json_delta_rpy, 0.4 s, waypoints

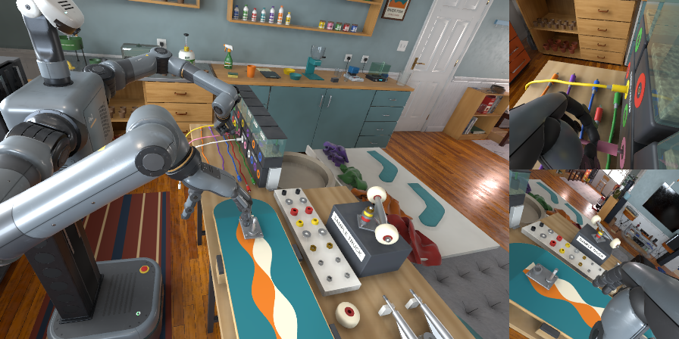R 444 -421 1175, 0 -1 -100, 100 0 0, 96, tips 17 -13 122, 29 106 123, 6 107 125, -18 107 121. L 596 315 974, 56 3 -83, 53 -78 34, 0, tips 14 -39 107, 25 -54 109, 6 -45 63, -14 -43 56. Base. Camera 392 -826 1570, 24 79 -56, 97 -21 12

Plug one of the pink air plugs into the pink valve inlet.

{"right": {"position": {"x": 0.2, "y": -0.2, "z": -0.4}, "rotation": {"roll": 0.3, "pitch": -0.1, "yaw": 0.0}, "thumb": {"thumb_x": 0.0, "thumb_y": 0.1, "thumb_z": 0.0}}, "left": {"position": {"x": 2.0, "y": -0.6, "z": 2.4}, "rotation": {"roll": 0.0, "pitch": -0.3, "yaw": -0.2}, "thumb": {"thumb_x": 4.7, "thumb_y": -9.5, "thumb_z": -5.1}, "index": {"index_x": -1.0, "index_y": 11.0, "index_z": -7.2}, "middle": {"middle_x": 0.0, "middle_y": 0.0, "middle_z": -0.1}, "ring": {"ring_x": 0.0, "ring_y": 0.0, "ring_z": -0.1}}}
